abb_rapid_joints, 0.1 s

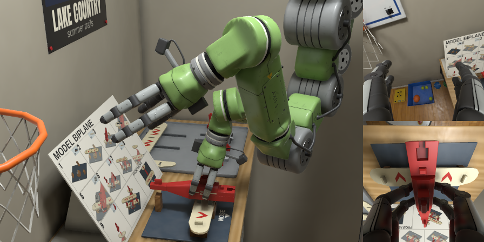R joints -63 9 18 85 32 -127 1, 345 204 87, 27 6 -96, -23 97 -1, 31, tips 18 -23 145, 18 24 146, -18 24 146, -18 -23 146. L joints 78 -10 61 101 107 -143 103, 339 544 410, 78 21 -58, 8 -97 -24, 126, tips 18 74 147, 18 -74 147, -18 -74 147, -18 74 147. Torso joints 780. Base. Camera -54 1204 715, 38 -85 -37, -91 -40 -2
T_ROB_R: MoveAbsJ [-63.1,9.3,18.1,84.6,32.2,-126.7,0.7], vmax, fine, tool0;
T_ROB_R: g_MoveTo 30.9;
T_ROB_R: Set_thumb [18.3,-23.0,145.4];
T_ROB_R: Set_index [18.4,24.0,145.5];
T_ROB_R: Set_middle [-18.4,24.0,145.6];
T_ROB_R: Set_ring [-18.4,-22.9,145.5];
T_ROB_L: MoveAbsJ [78.3,-9.6,60.9,101.3,106.9,-142.9,103.1], vmax, fine, tool0;
T_ROB_L: g_MoveTo 126.1;
T_ROB_L: Set_thumb [18.4,74.0,146.6];
T_ROB_L: Set_index [18.4,-74.1,146.5];
T_ROB_L: Set_middle [-18.4,-74.1,146.5];
T_ROB_L: Set_ring [-18.4,74.1,146.5];
Set_torso [780.1];
Set_base [0.0,0.0,0.0];

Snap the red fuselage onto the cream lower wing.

T_ROB_R: MoveAbsJ [-63.0,9.3,17.8,84.5,31.9,-126.1,0.6], vmax, fine, tool0;
T_ROB_R: g_MoveTo 16.0;
T_ROB_R: Set_thumb [18.3,9.4,129.0];
T_ROB_R: Set_index [18.4,-20.6,119.8];
T_ROB_R: Set_middle [-18.4,-21.5,118.9];
T_ROB_R: Set_ring [-18.4,21.5,119.3];
T_ROB_L: MoveAbsJ [78.3,-9.5,60.8,101.2,106.9,-142.9,103.0], vmax, fine, tool0;
Set_base [0.2,0.1,0.0];
